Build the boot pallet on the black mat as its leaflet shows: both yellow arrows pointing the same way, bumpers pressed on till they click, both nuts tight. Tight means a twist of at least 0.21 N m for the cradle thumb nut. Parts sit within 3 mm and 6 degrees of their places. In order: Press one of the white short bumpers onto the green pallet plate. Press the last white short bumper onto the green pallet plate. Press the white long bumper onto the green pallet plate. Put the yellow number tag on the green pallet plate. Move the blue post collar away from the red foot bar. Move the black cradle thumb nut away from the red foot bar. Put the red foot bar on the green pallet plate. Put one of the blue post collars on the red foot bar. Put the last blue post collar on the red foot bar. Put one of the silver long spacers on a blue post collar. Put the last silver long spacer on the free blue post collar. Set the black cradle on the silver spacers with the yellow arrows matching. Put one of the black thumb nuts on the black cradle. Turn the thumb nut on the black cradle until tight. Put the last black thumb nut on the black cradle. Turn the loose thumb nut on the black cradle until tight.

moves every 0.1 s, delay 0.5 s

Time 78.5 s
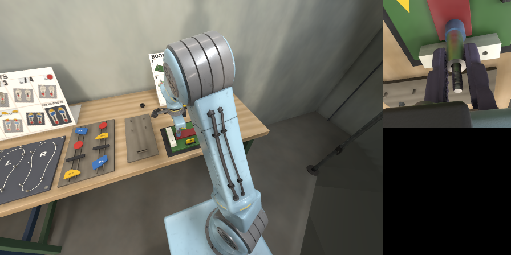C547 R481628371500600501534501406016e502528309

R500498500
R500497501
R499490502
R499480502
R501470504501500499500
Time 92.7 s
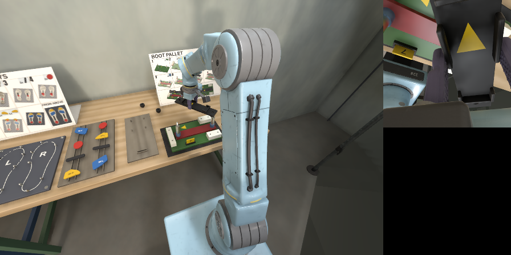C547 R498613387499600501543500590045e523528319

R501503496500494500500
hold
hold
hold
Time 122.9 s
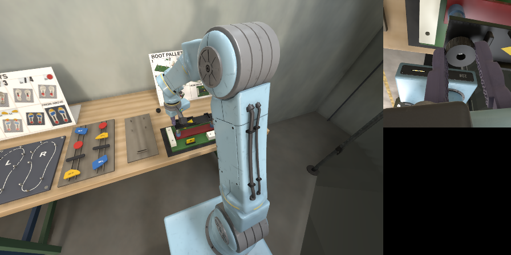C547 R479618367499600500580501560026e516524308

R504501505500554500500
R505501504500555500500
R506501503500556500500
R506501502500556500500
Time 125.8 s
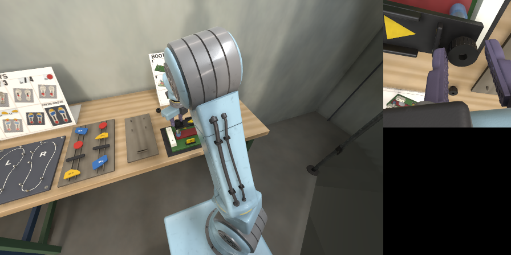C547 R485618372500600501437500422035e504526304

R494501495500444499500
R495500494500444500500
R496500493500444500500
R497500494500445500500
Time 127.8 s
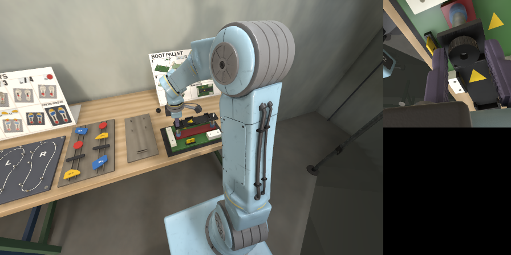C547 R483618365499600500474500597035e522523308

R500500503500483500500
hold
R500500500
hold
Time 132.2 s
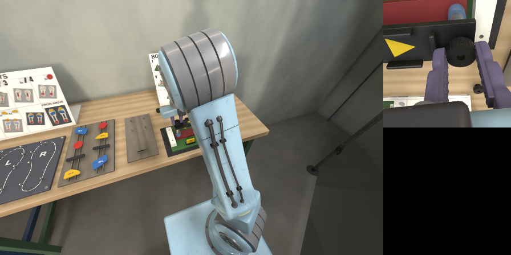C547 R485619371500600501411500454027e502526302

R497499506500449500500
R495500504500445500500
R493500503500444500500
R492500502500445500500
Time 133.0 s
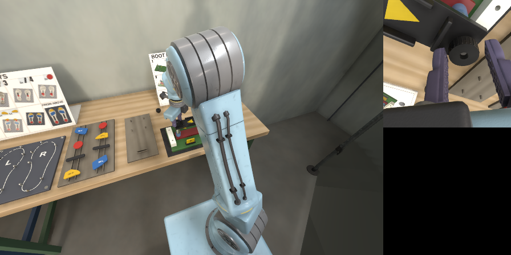C547 R484618373499600501463501407035e505526305

R495500494499446500500
R497500493499446500500
R498501493500445500500
R499500492500444500500
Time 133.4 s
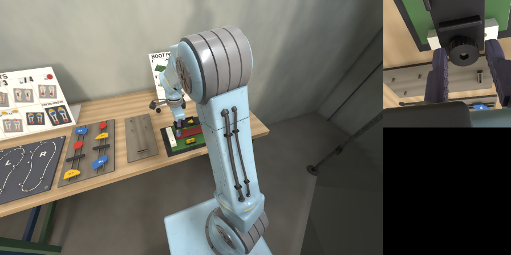C547 R480618373499600501544501410035e508526307

R501500492500445500500
R502500493500445500500
R504500494500447500500
R505500495500448500500
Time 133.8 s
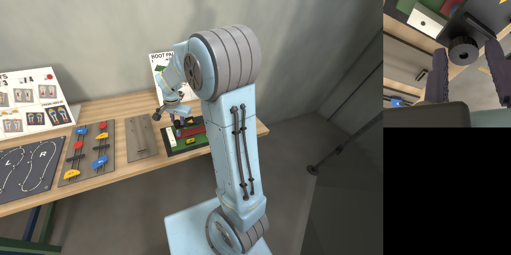C547 R478618370499600500596501471035e511525308

R506500495500448500500
R506500497500448500500
R506500499500449500500
R507500500500449500500
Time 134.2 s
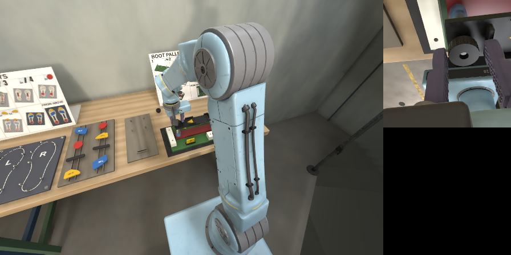C547 R479618367499600500586501552035e515524308

R507500502500450500500
R505500503500455500465
R503501503500472500500
hold
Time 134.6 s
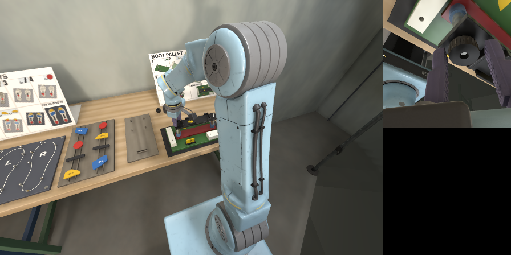C547 R481618365499600500525500597035e519524308

R500500500
hold
hold
R499500499500505500500
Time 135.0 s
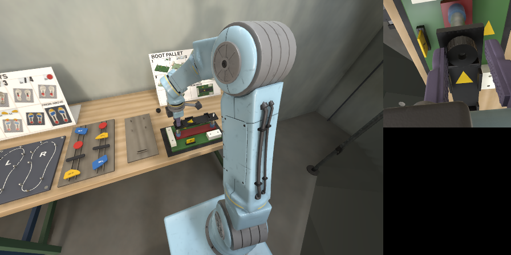C547 R483618366500600500454499589034e523524309

R497500499500523500500
R495501498500542500500
R494501499500550500500
R494501500500551500500
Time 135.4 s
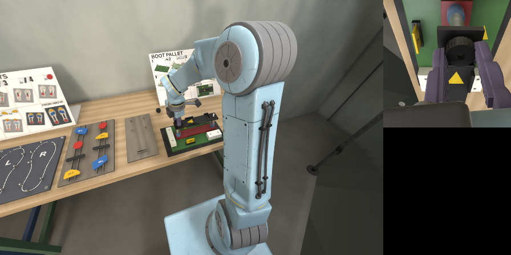C547 R484618366500600501446499584026e523524309

R494501502500551500500
R495500503500551500500
R495500504500552500500
R496500505501552500500
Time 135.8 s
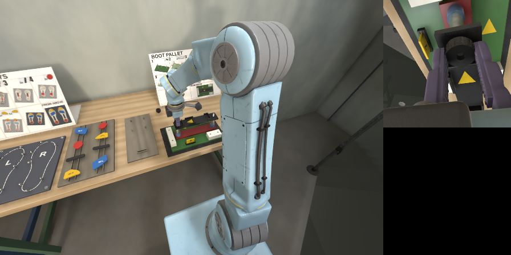C547 R483618366500600500476500597025e521524309

R497500505501553500500
R498500506500553500500
R499500506500553500500
R500500507500556500500
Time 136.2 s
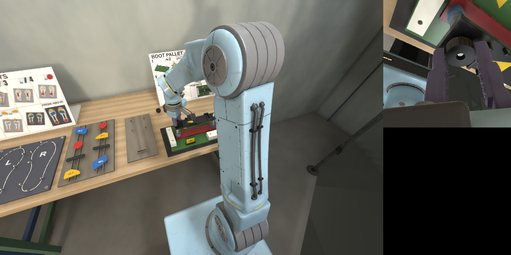C547 R480618366500600500550500586025e518524308

R501500506500556500500
R503500506500555500500
R504500505500556500500
R505500504500557500500
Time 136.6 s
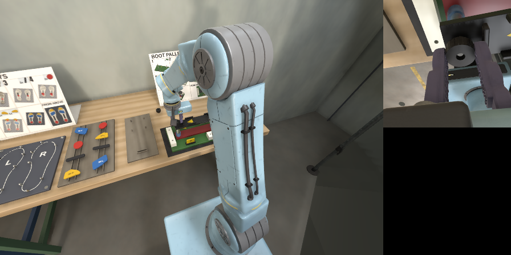C547 R479618368499600500597501526025e514525308

R505500503500552500500
R505500502500540500500
R504500501500531500500
R503500501500528500500
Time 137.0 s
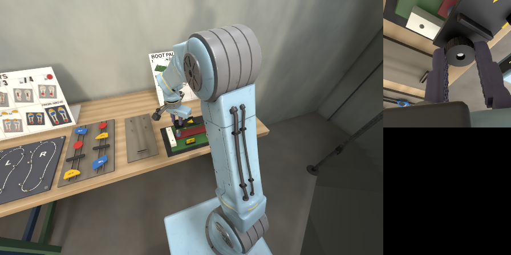C547 R479618371499600500584501446025e510525308

R503500500500527500500
R503500500500527500500
R503500500500524500500
R502500500500515500500
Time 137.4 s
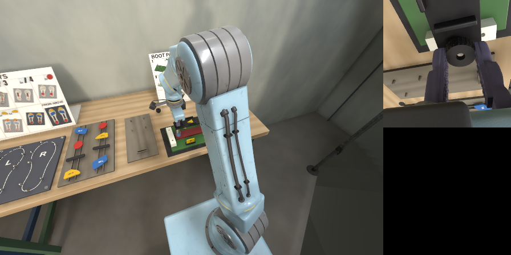C547 R481619372499600500527500404025e507526307

hold
hold
R500500500500502500514
R500500500500502500510
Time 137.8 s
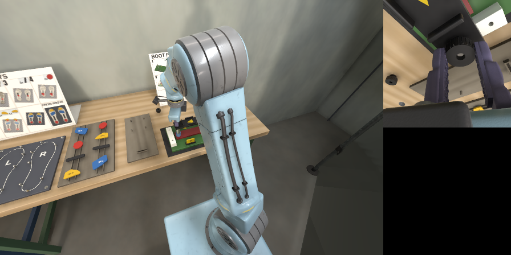C547 R482619372499600500489500401026e506526306

hold
hold
hold
R500498500
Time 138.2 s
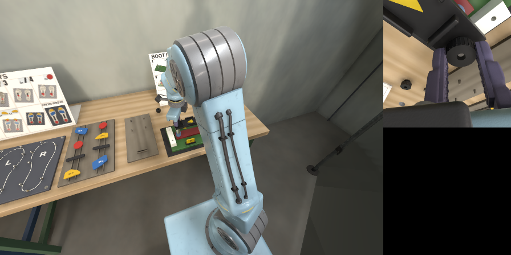C547 R483619372499600500478500402026e505526306

R500495501500499500500
R495489507500491500500
R487485516500482500503
R476488527500468500500
R467493535500455500500
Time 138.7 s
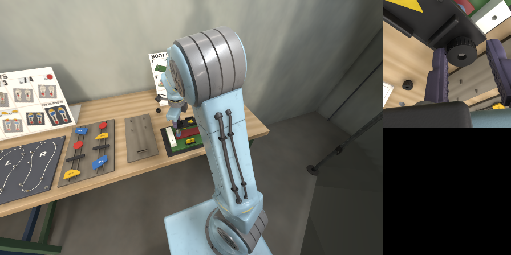C547 R483619372499600500476500403037e505526306

R463506540500449499500
R462519541500448500500
R462529540500449500500
R462534540501448500500
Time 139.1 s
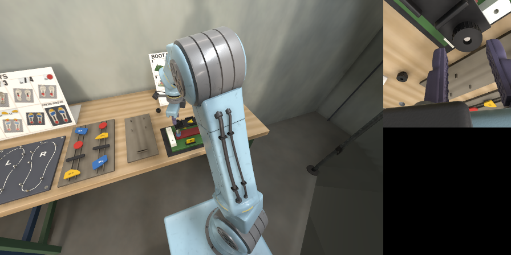C547 R480614376499600500490500401038e505527307

R462535539500449500500
R463534539500450501500
R470528532500460501500
R480519521501472501500
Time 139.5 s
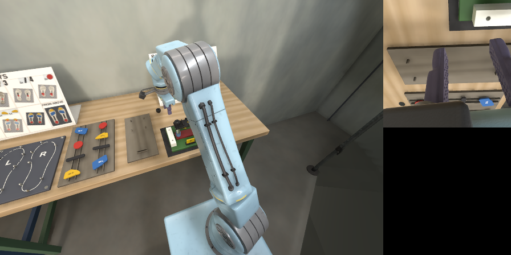C547 R465616392500600500558500419040e498537323

R489509511501485500500
R496504505501495500500
hold
hold
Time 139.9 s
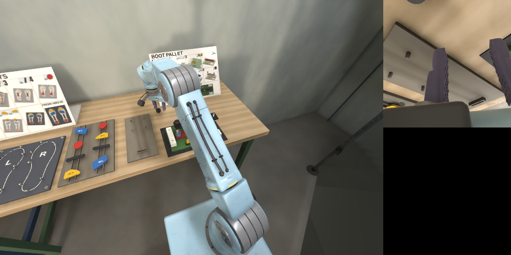C547 R449630409500600499598500481040e490557342

R501503504
R502508508
R504514511
R503516510
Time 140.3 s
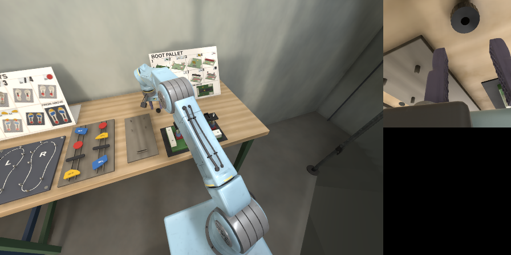C547 R443635415499600500600501508040e487567348

R503513506
R502509502
hold
hold
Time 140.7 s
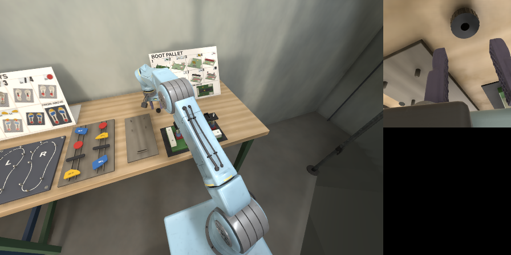C547 R444637417499600500600501508040e487569349

hold
R500500500500500500461
hold
hold
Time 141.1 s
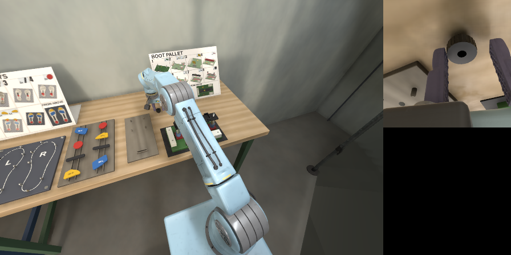C547 R445642419499600500600501508040e487573352

hold
hold
hold
hold
hold
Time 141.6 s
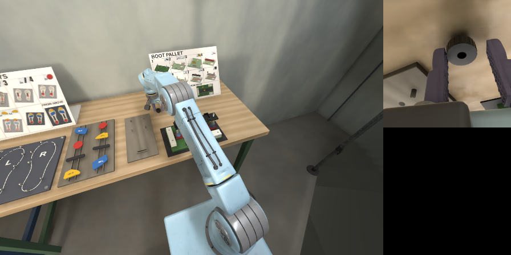C547 R445642419499600500600501508032e487573352

hold
hold
R502494499500498500500
R505486497500495500500
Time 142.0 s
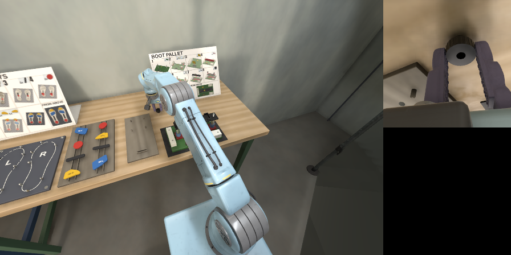C547 R445643419499600500600501508026e487573352

R518479492500485500500
R533475486500473500500
R547475480500463500500
R553477476500456500500
R556479475499453500500
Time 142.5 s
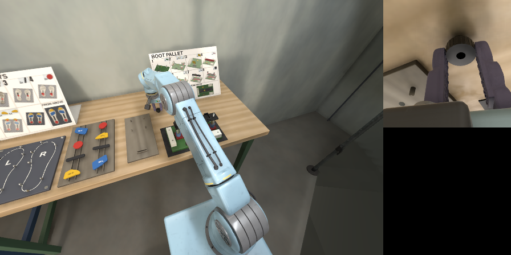C547 R446641419499600500599501510026e488572352

R556479475499453499500
R555480475500454499500
R554480475500454500500
R551481477500456500500
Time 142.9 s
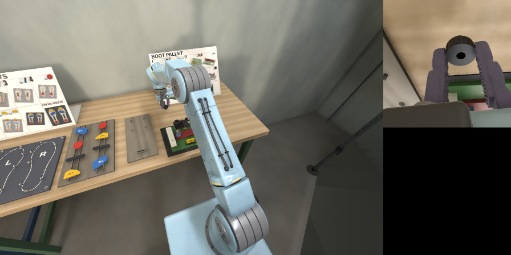C547 R461631412499600501586501552026e499557347

R549482478499459500500
R548482478499459500500
R546484480500461500500
R545486480500462500500
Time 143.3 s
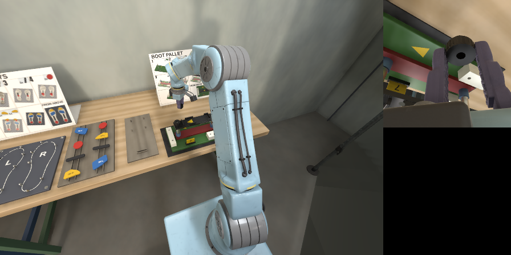C547 R485622402499600501531499595026e519540337

R545490480499462500500
R543495481499463500500
R530501487500474500500
R516504493500486500500
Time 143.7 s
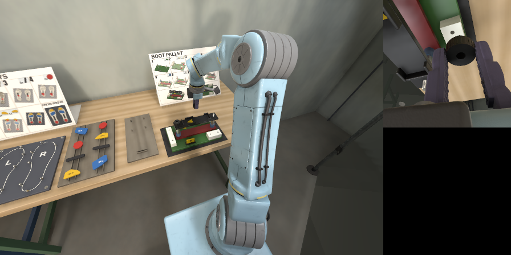C547 R507614392499600501470499595026e534531325

R506504498
hold
R500500500500500500500
hold
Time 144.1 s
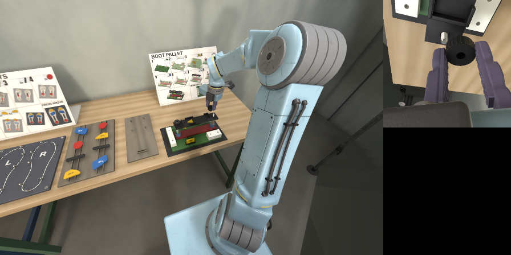C547 R525611384499600501425499566026e543525313

R500500500
R500503500
R500506500
R500509500
R500510500
R500509500e505503505
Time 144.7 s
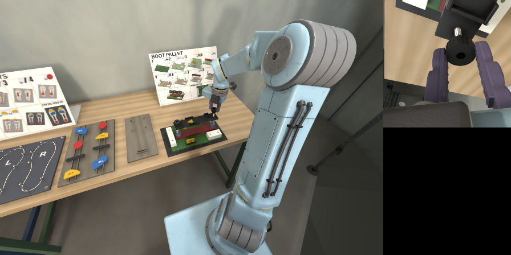C547 R528612383499600501420499560026e545525311

R500507500500503500500
R498504498500522500500
R496502497500541500500
R495502497500550500500
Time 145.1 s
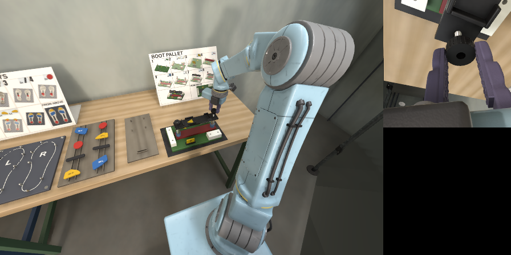C547 R528614383499600500420499560026e545525312

R494502498500552499500
R494502499500553500500
R494502501500553500500
R494502502500553500500
